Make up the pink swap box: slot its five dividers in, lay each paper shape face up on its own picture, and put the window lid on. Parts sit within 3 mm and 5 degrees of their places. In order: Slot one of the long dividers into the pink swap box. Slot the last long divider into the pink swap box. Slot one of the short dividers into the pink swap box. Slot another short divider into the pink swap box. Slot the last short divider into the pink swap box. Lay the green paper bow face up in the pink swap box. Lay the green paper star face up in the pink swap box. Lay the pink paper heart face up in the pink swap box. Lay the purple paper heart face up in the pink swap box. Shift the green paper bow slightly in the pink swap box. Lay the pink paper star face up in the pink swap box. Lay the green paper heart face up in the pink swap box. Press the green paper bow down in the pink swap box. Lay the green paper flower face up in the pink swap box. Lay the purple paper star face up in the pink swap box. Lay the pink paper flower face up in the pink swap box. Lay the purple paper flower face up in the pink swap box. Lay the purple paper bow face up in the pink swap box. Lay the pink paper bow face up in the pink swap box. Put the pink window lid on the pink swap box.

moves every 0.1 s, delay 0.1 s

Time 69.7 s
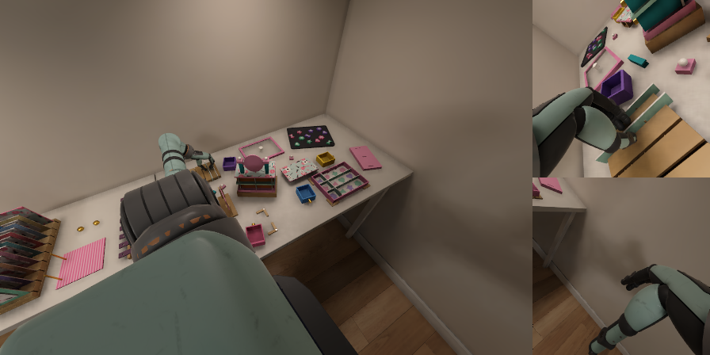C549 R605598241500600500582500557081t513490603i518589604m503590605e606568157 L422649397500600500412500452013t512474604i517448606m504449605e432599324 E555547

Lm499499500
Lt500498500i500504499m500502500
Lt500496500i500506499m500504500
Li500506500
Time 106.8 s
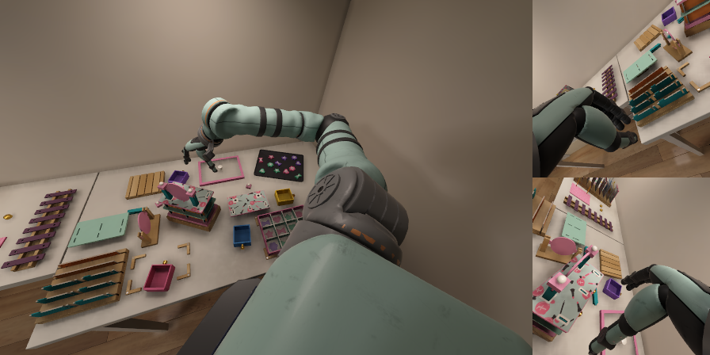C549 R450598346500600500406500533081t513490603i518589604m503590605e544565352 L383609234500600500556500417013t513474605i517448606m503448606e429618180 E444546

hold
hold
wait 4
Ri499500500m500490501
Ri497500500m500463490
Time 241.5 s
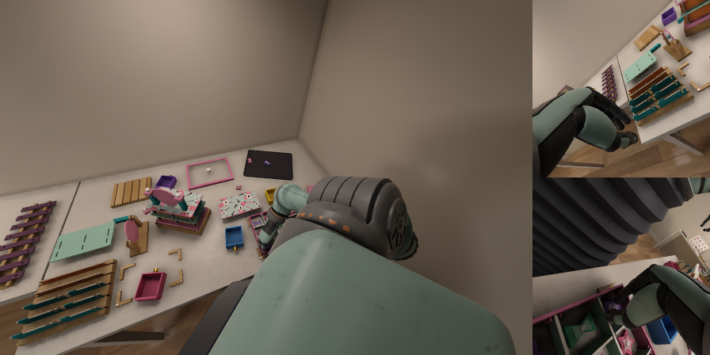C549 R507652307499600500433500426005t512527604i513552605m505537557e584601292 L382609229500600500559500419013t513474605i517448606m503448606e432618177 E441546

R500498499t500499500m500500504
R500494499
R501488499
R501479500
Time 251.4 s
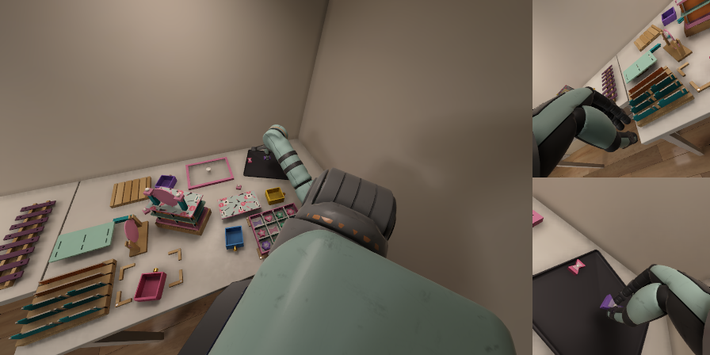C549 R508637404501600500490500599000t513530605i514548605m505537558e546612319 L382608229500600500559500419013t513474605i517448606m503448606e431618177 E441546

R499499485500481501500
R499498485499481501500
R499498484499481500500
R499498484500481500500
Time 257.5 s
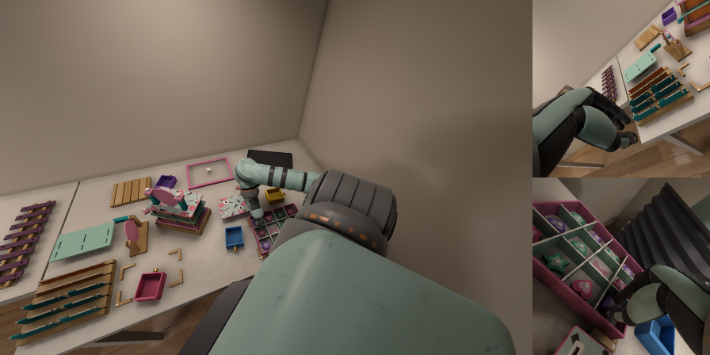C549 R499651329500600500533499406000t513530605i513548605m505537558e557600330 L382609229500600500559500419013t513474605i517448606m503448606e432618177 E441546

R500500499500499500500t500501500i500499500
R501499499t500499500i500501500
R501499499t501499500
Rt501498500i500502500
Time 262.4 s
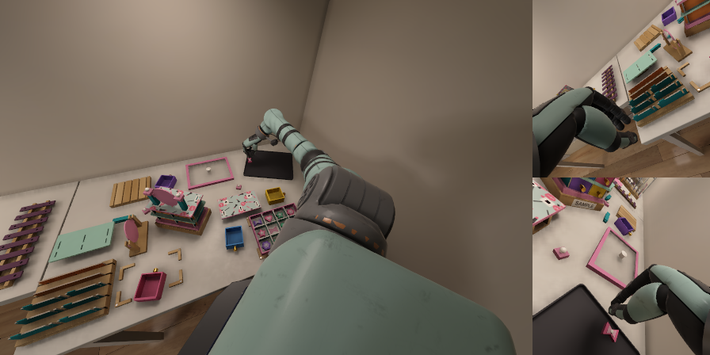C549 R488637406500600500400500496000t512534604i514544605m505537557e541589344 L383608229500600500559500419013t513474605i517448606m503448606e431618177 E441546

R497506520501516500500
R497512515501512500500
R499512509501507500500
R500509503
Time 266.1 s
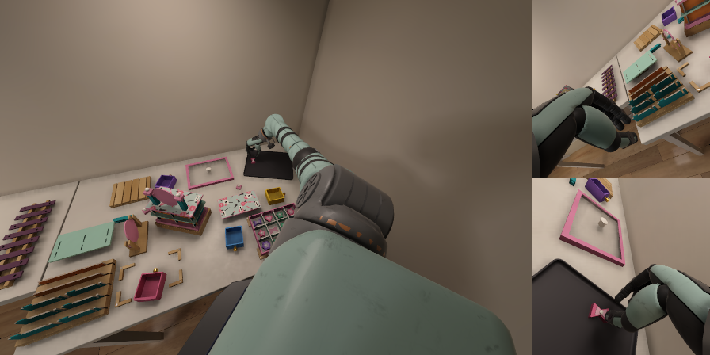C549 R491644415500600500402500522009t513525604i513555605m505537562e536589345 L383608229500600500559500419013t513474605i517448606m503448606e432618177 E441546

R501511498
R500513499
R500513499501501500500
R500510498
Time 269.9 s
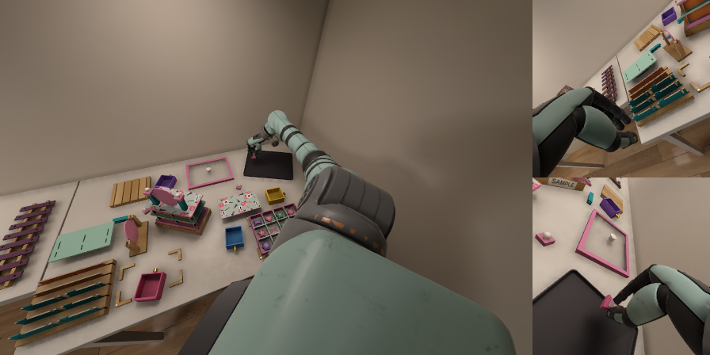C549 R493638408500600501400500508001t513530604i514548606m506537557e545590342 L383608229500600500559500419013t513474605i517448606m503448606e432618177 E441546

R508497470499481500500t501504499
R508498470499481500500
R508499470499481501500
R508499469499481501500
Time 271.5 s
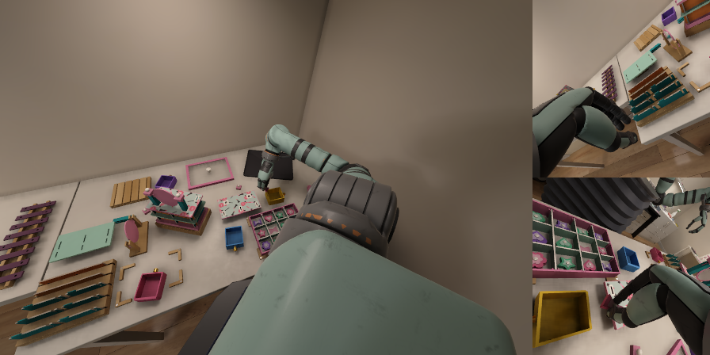C549 R505637357499600501453501412001t513530604i514548606m506537557e567590331 L382609229500600500559500419013t513474605i517448606m503448606e432618177 E441546

R508499470499481500500e506499496
R507498470499481500500e505499497
R507498470500481500500e506497498
R507498470500482500500e505497498
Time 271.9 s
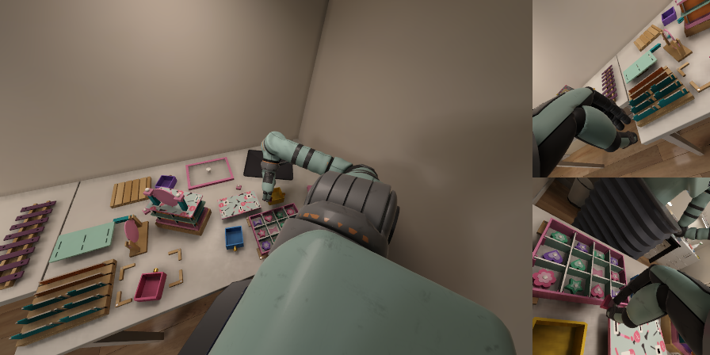C549 R509637344499600500481500402001t513530604i514548606m506537557e571589329 L382609229500600500559500419013t513474605i517448606m503448606e431618177 E441546

R508498471499482500500e505497498
R508499471499481500500e504498498
R508501471500482499500
R507504473500483499500
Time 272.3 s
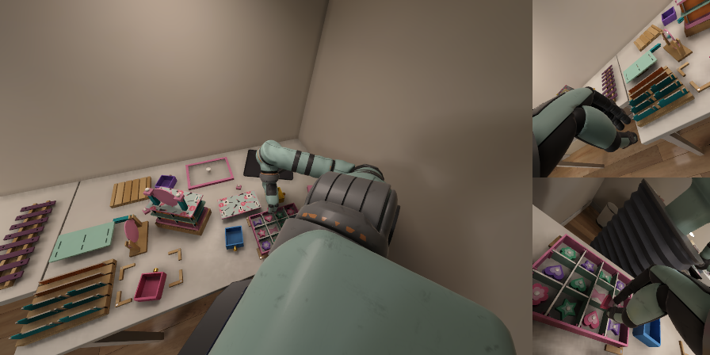C549 R512637332499600500510500400001t513530604i514548606m506537557e573588328 L382609229500600500559500419013t513474605i517448606m503448606e431618177 E441546

R505511479500487500500
R503518486500492500500
R502520492499496500500
R501519497
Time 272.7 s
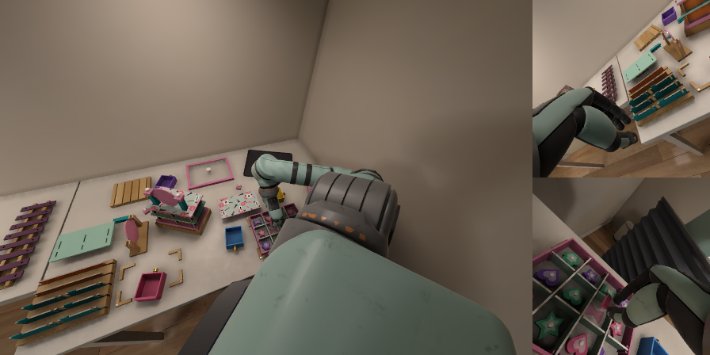C549 R514642323500600500529500404001t513530604i514548606m506537557e573591326 L382609229500600500559500419013t513474605i517448606m503448606e431618177 E441546

R501516499e497514489
R501511499e498511491
R500504499e499505495
hold
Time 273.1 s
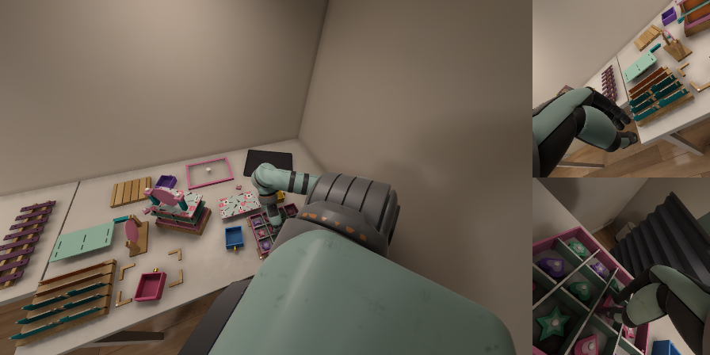C549 R514650322500600499530499405001t513530604i514548606m506537557e572597321 L382609229500600500559500419013t513474605i517448606m503448606e431618177 E441546

hold
hold
R501500499501499500500
R500502500
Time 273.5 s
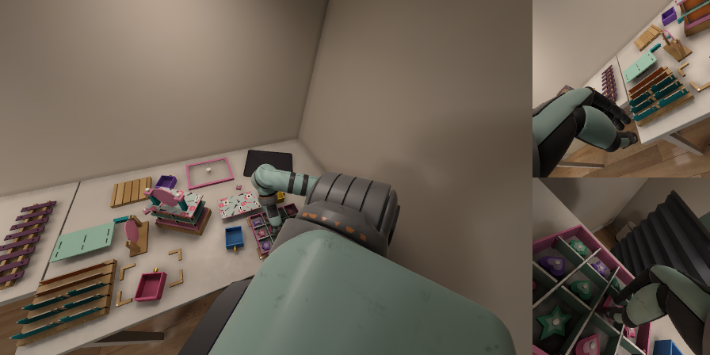C549 R514651322500600500531500405001t513530604i514548606m506537557e571598321 L382609229500600500559500419013t513474605i517448606m503448606e432618177 E441546

R500503500
R500502499t501503499i500497499
Rt500501500i500499500
Rt500499500i500501500
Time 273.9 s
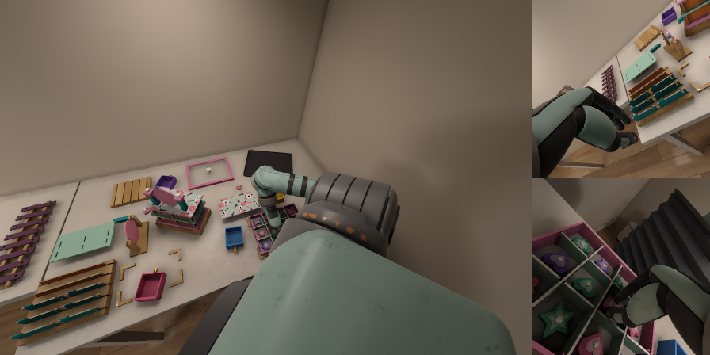C549 R514652322500600500531500405001t513529604i513549606m506537557e571598320 L382609229500600500559500419013t513474605i517448606m503448606e432618177 E441546

Rt500499500i500501500
Rt500498500i500502500
hold
R501499499
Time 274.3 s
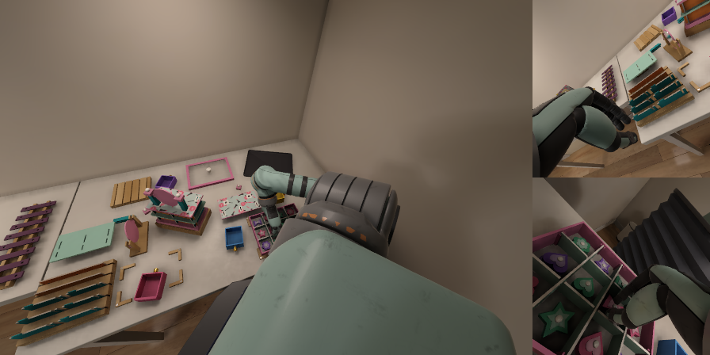C549 R514652322500600500531500405003t513528605i514549606m506537557e571598320 L382609229500600500559500419013t513474605i517448606m503448606e432618177 E441546

Ri500503500
Rt500499500
R501497499
R501494499i499505501
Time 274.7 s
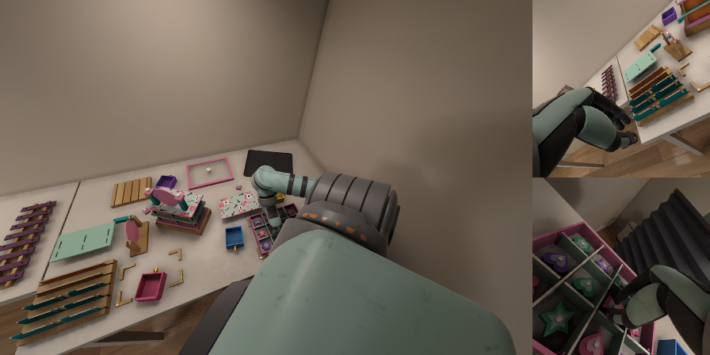C549 R514652322500600500531500405002t513528604i514549605m506537557e571598320 L382609229500600500559500419013t513474605i517448606m503448606e432618177 E441546

R501489499t500498500
R500484499t500501500
R500482499t500501500i500499500m500500502
R500483499
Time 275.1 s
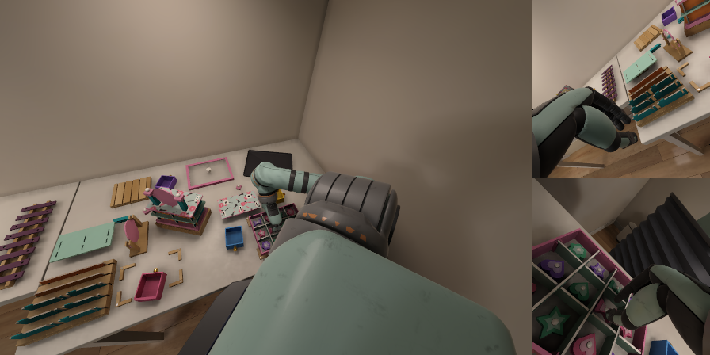C549 R514646322500600500531501405005t513527604i513553606m506537558e572594324 L382609229500600500559500419013t513474605i517448606m503448606e432618177 E441546

R501489499
R501496499500499500500m500500502
hold
Rm500500502
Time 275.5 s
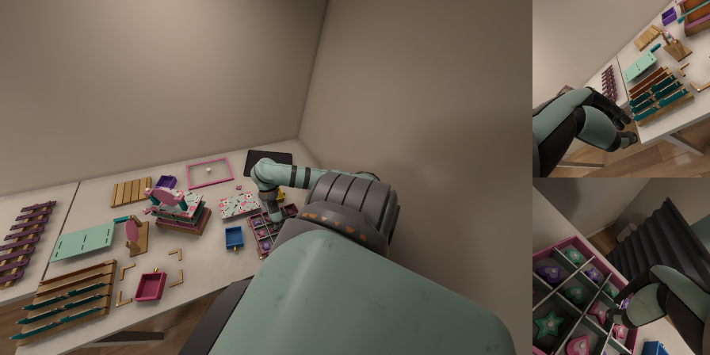C549 R514644322500600500532500405004t513528604i513552606m506537560e573592325 L382609229500600500559500419013t513474605i517448606m503448606e432618177 E441546

R500498499
R500495499m500500501
R501492499m500500501
R501488499e502495503
R501484499
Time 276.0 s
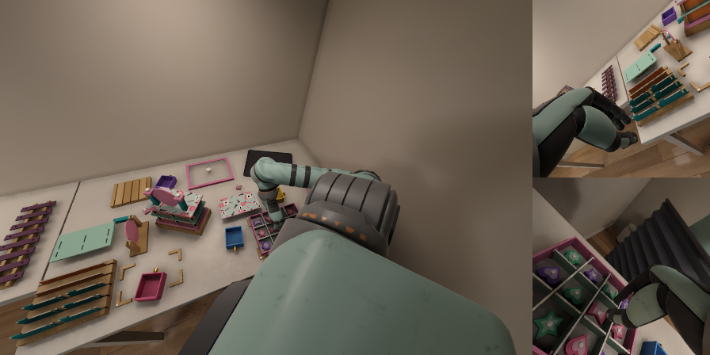C549 R514642322500600500532500405004t513527604i513552606m506537562e573590326 L382609229500600500559500419013t513474605i517448606m503448606e432618177 E441546

R501486499
R500490499
hold
hold
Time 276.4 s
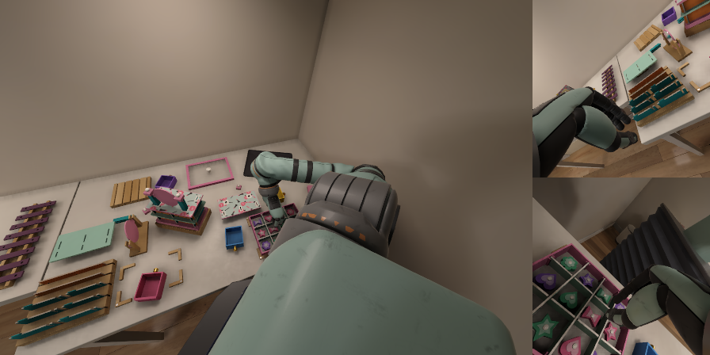C549 R514637323500600501532501405004t513527604i513552606m506537562e574587328 L382609229500600500559500419013t513474605i517448606m503448606e431618177 E441546

hold
Rt500499500i500502500m500500501
Rt499491502i500511502m499500508
Rt499478502i501524501m498512529
Rt500468499i503530499m497531539
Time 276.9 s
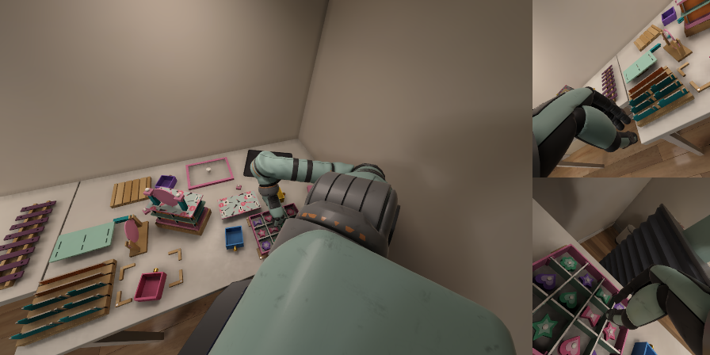C549 R514637323500600500532500405008t513525605i513555606m505537565e574587328 L382609229500600500559500419013t513474605i517448606m503448606e431618177 E441546

Rt501471497i505526497m499548532
Rm500537515
Rt500491498m501522502
Ri500502499m500511499
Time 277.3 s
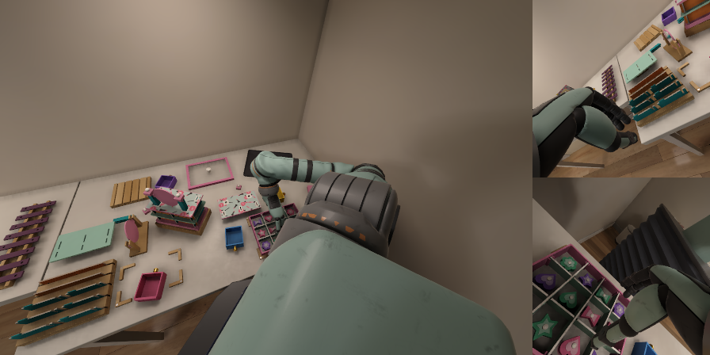C549 R514637323500600500532500405077t513493604i517587605m503578606e574587328 L382609229500600500559500419013t513474605i517448606m503448606e431618177 E441546

hold
hold
R497498502500503500500t500505501i500492501m500493500
R493498507500506500500t500511501i500486501m500488500
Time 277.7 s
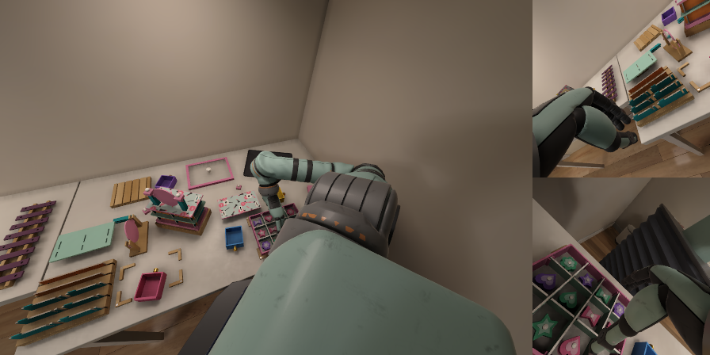C549 R514637323500600500532500405081t513490603i518589604m503589605e574587328 L382609229500600500559500419013t513474605i517448606m503448606e431618177 E441546

R486498513501511500500t500513501i500485501m500488500
R480498519501515500500t500512500i500488500m500488500
R477498522500517501500t500511500i500488500m500488500e485509505
R476498524500518501500t500512500i500489500m500488500e484510504
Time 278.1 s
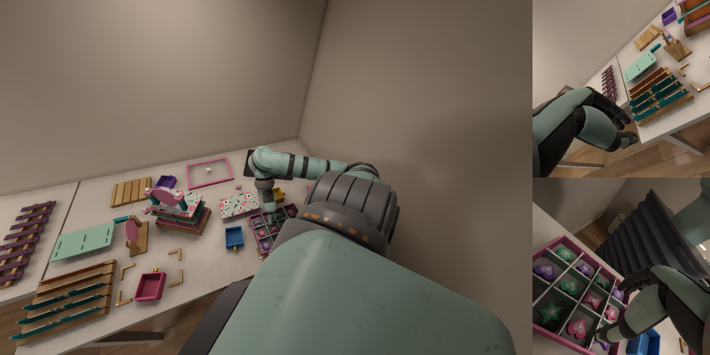C549 R508637329500600501516501401058t513503605i517572605m503575605e570588331 L382609229500600500559500419013t513474605i517448606m503448606e431618177 E441546

R476498524500519500500t500512500i500495500m500490500e483508506
R476499523501519500500t500504500i500496500m500495500
R476499523501518500500t500503500m500497500
R476498523501518501500m500499500
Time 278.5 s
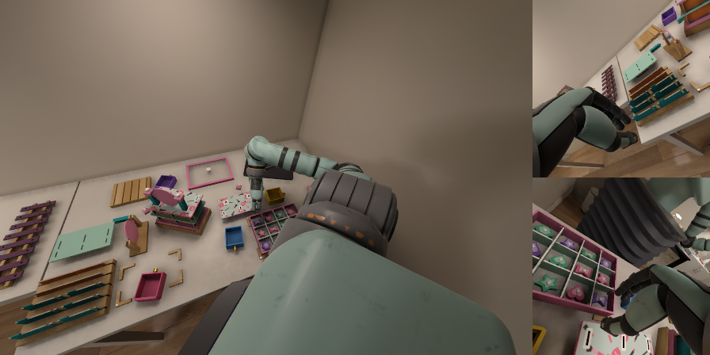C549 R497637339501600500488500401035t513515605i517563605m503562605e562592333 L382609229500600500559500419013t513474605i517448606m503448606e431618177 E441546

R476498523501519501500t500504500i500497500m500498500
R476498524501519500500t500501500i500499500m500499500e480508503
R475498524501519500500t500501500
R475498523501519501500i500501500
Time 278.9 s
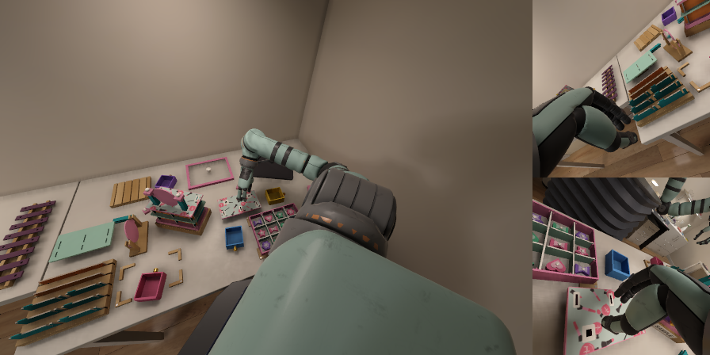C549 R486637351501600500460500408031t513517605i517560605m503561605e554595336 L382609229500600500559500419013t513474605i517448606m503448606e432618177 E441546

R476498523501518501500
R476498524501518500500
R476498524501519500500
R475499523501519501500
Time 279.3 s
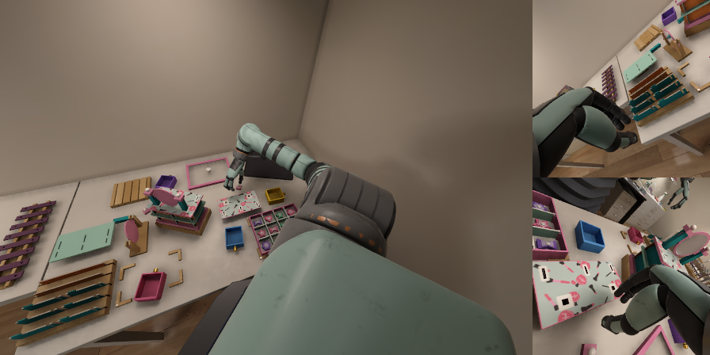C549 R475637362501600500436500423031t513517605i517561605m503561605e545596338 L382609229500600500559500419013t513474605i517448606m503448606e432618177 E441546

R475499523501519501500e477505501
R476498524501519500500e476503502
R476498524501519500500
R476498523501519500500
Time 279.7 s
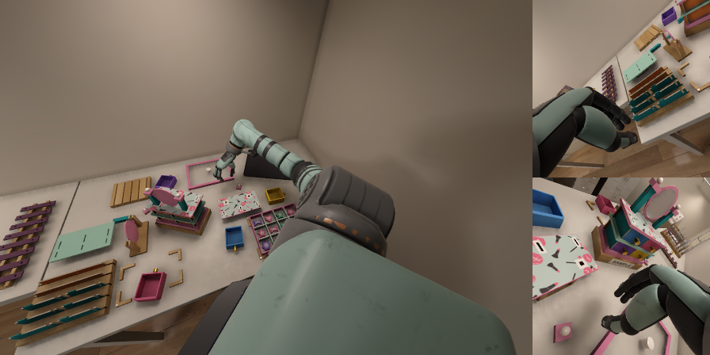C549 R464637373501600499417500445031t513517605i517561605m503561605e535597339 L383609229500600500559500419013t513474605i517448606m503448606e432618177 E441546

R476498523501519500500
R476498524502519500500
R475498524502519500500
R476498523501518500500
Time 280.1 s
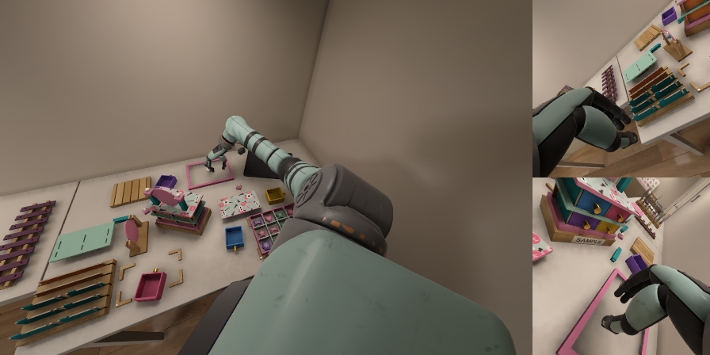C549 R453637384501600499404501471031t513517605i517561605m503561605e524595341 L383608229500600500559500419013t513474605i517448606m503448606e432618177 E441546

R478502521501517501500
R480507519502515501500
R486509513502511500500
R493508507501506500500
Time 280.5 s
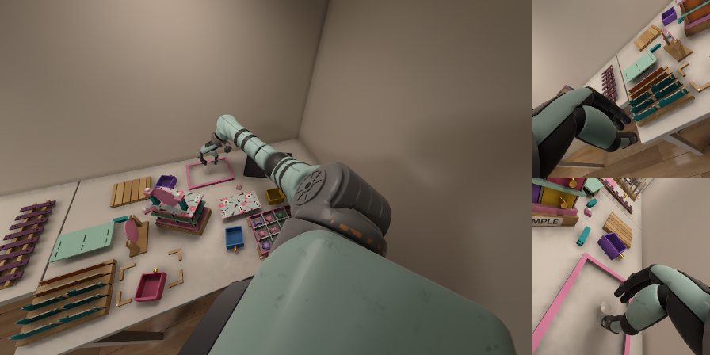C549 R443639394500600499400500496031t513517605i517561605m503561605e513592342 L383609229500600500559500419013t513474605i517448606m503448606e432618177 E441546

R498504502
R501500499501501500500
hold
hold
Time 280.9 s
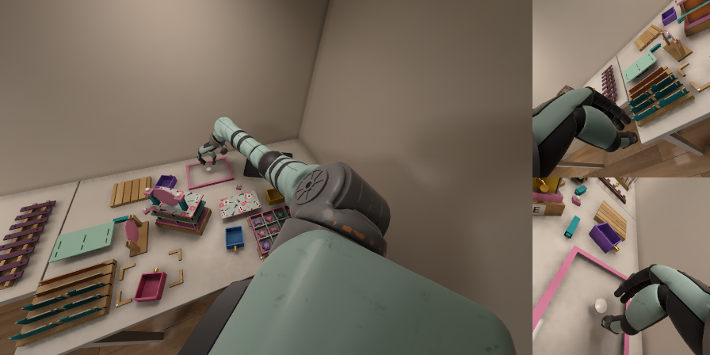C549 R441642396500600500400500502031t513517605i517561605m503561605e510591342 L383609229500600500559500419013t513474605i517448606m503448606e432618177 E441546

R500498499
hold
R499501497
R498507494
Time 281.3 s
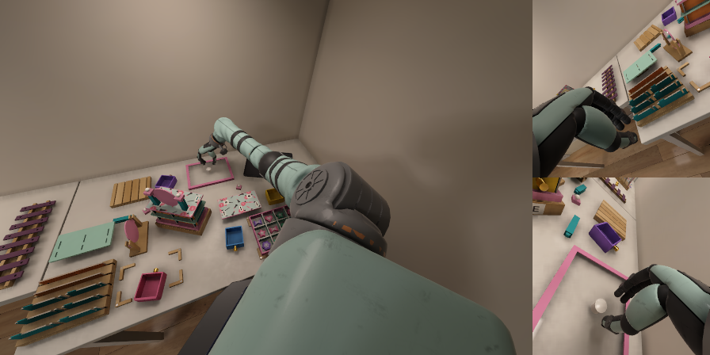C549 R441642396500600500400500502031t513517605i517561605m503561605e510591342 L383609229500600500559500419013t513474605i517448606m503448606e432618177 E441546

R497511493
R497513494
R499512496
R500510498
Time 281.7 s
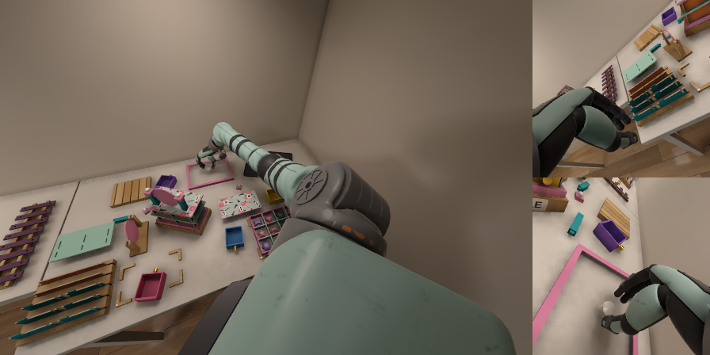C549 R440647394500600500400500502031t513517605i517561605m503561605e509593340 L383609229500600500559500419013t513474605i517448606m503448606e432618177 E441546

R501507498
hold
hold
Rt500504500i500497500m500497500
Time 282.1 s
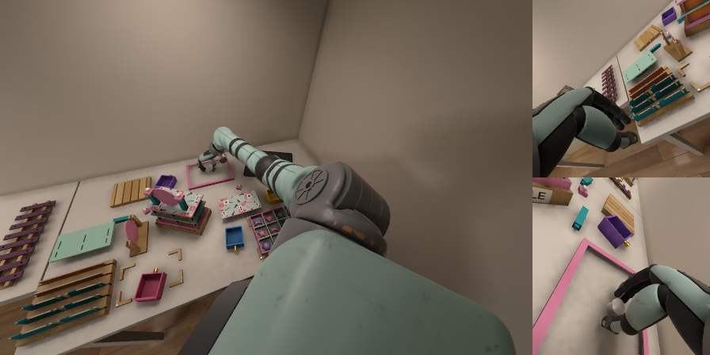C549 R440651393500600500400500502031t513517605i517561605m503561605e508593340 L383609229500600500559500419013t513474605i517448606m503448606e432618177 E441546

Rt500506500i500495500m500495500
R500498499i500495500m500495500
Rt500505500i500495500m500495500
Rt500505500i500495500m500495500
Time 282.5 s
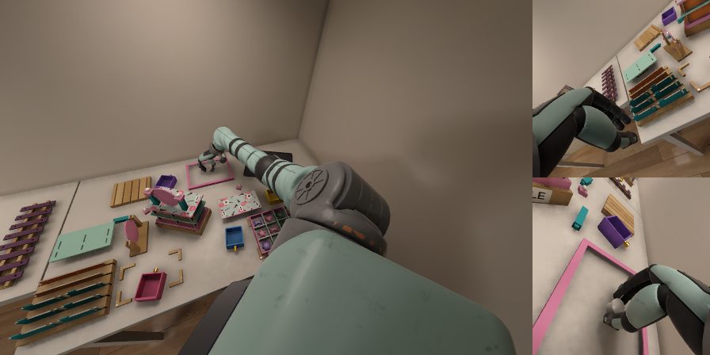C549 R440651394500600500400500502021t513522605i517556605m503556605e508593340 L383609229500600500559500419013t513474605i517448606m503448606e432618177 E441546

Rt500505500i500495500m500495500
Rt500505500i500494500m500495500
Rt500501500i500499500m500499500
Rt500507498i500496499m500498499
Rt501514495i500492497m500497498
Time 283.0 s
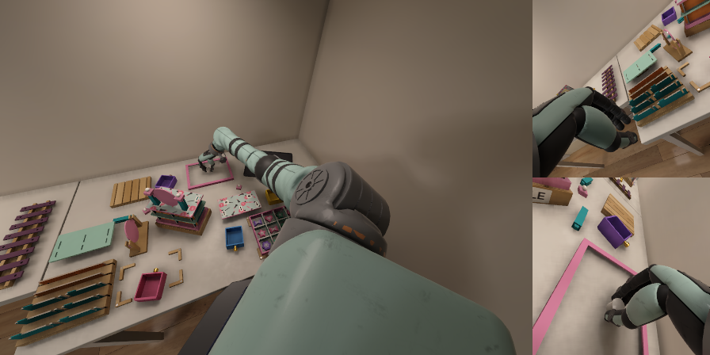C549 R440651394500600500400500502013t513526605i518552606m503551606e507593340 L383609229500600500559500419013t513474605i517448606m503448606e432618177 E441546

Rt501518494i500489496m500495498
Rt501516494m500495498
Rt501516495i499489496m501494498
R501495499t501511496i499492497m501495498
R501491499
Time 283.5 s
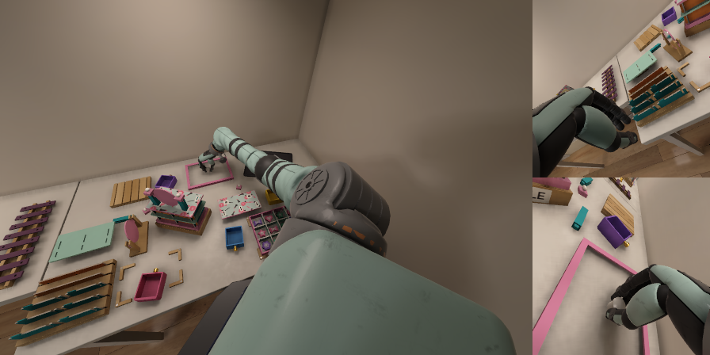C549 R440651394500600500400500502010t513528604i518551605m503551605e507593340 L383609229500600500559500419013t513474605i517448606m503448606e432618177 E441546

R501485499
R501480498t501512497
R501477499
R500477499t501513496i499491497m500495498
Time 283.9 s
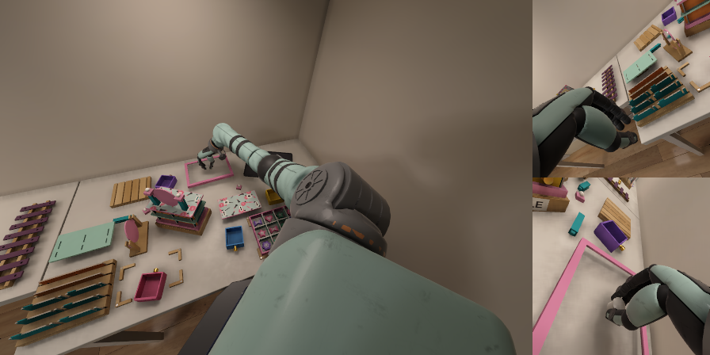C549 R440644393500600500400500502011t513527604i518551605m504551605e511593341 L383609229500600500559500419013t513474605i517448606m503448606e432618177 E441546

R500483498t502515495i499490497
R501489499t502517494i499489496m500494497
R501494499
hold
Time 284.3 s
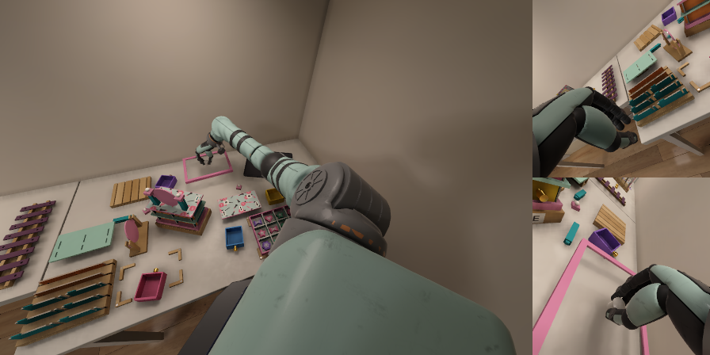C549 R440639394500600500400500502010t513528604i518551605m504551605e512592342 L383609229500600500559500419013t513474605i517448606m503448606e432618177 E441546

Rm500494498
hold
hold
R505497497
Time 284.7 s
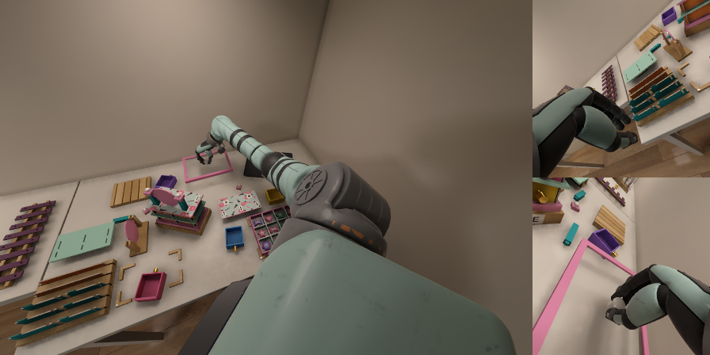C549 R440638393500600500400500502010t513528604i518551605m503551605e512592342 L383609229500600500559500419013t513474605i517448606m503448606e432618177 E441546

R511497495
R520497493
R529497490
R539497486
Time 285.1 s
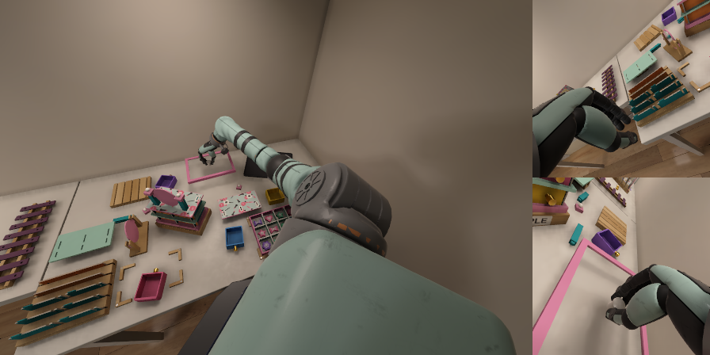C549 R445638392500600500400500502010t513528604i518551605m503551605e518594341 L383609229500600500559500419013t513474605i517448606m503448606e432618177 E441546

R546497484
R549496483e548509488
R549497481
R547498478
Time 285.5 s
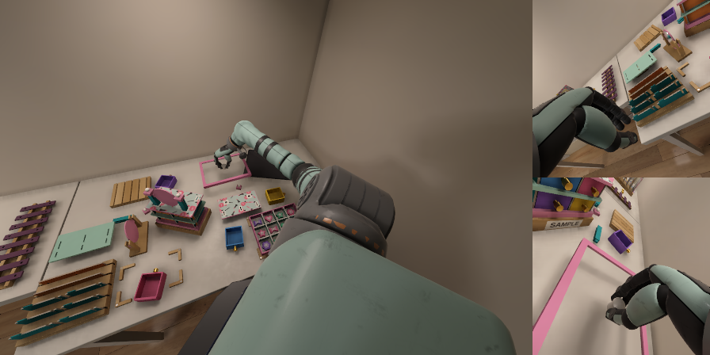C549 R463637385500600501400500502010t513528604i518551605m503551605e539599337 L383608229500600500559500419013t513474605i517448606m503448606e432618177 E441546

R543497474
R539497469
R537498464499500501500e541502471
R534499460e538503467
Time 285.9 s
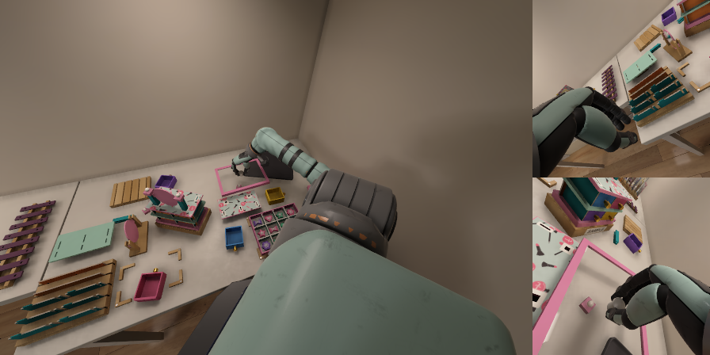C549 R482636374500600501400500502010t513528604i518551605m503551605e560599328 L383608229500600500559500419013t513474605i517448606m503448606e431618177 E441546

R532499458e536500465
R531499457499500501500
R531499457
R532499457500500501500
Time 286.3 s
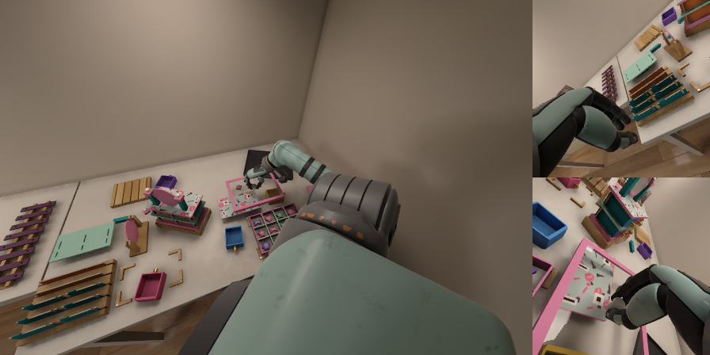C549 R496637357498600500400498503010t513528604i518551605m503551605e576600313 L382609229500600500559500419013t513474605i517448606m503448606e432618177 E441546

R532498457e528494452
R531499457e523493450
R529500459499500501500e520490450
R526503465e515489453
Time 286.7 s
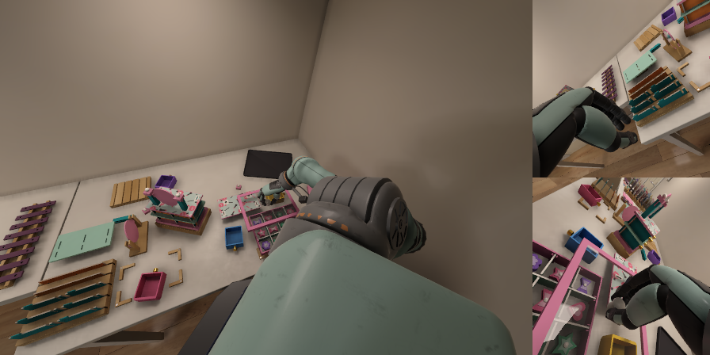C549 R510637338497600501400497503010t513528604i518551605m503551605e588597292 L382609229500600500559500419013t513474605i517448606m503448606e431618177 E441546

R521507472e508492461
R514507481
R508506488t501511497i499492497m501495498
R504503494
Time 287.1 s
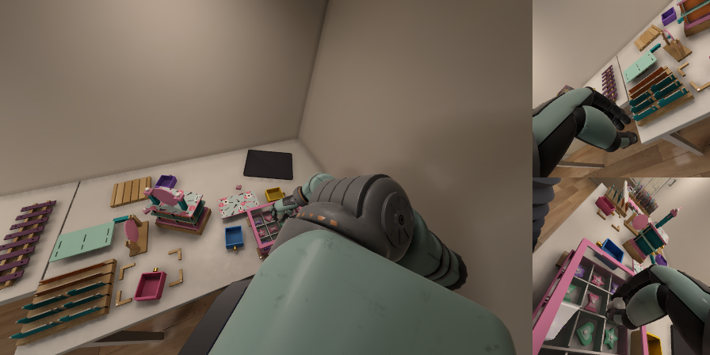C549 R519639326496600500400496503010t513528604i518551605m503551605e593593274 L382608229500600500559500419013t513474605i517448606m503448606e431618178 E441546

hold
hold
hold
hold
R500499500
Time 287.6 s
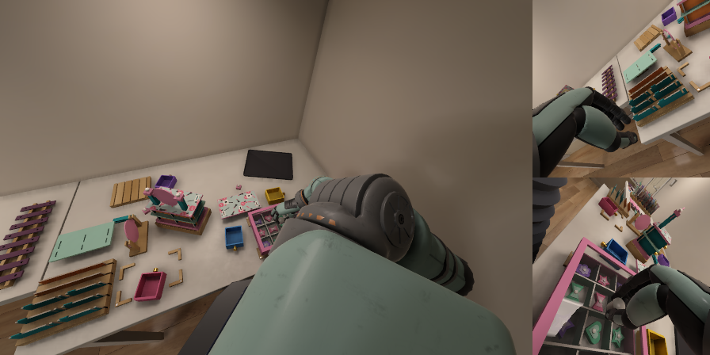C549 R520640324496600500400496503011t513527605i518550605m504551605e593593272 L382608229500600500559500419013t513474605i517448606m503448606e431618178 E441546

R499499501
hold
hold
hold
R500500499
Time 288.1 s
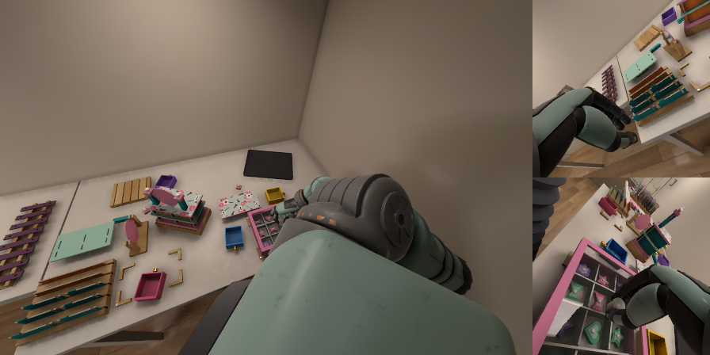C549 R520640325496600500400496503011t513527605i518550605m504551605e593593273 L382608229500600500559500419013t513474605i517448606m503448606e431618178 E441546

R500502499501500500500
R500503499502500500500
R500504499502500500500
R500504500
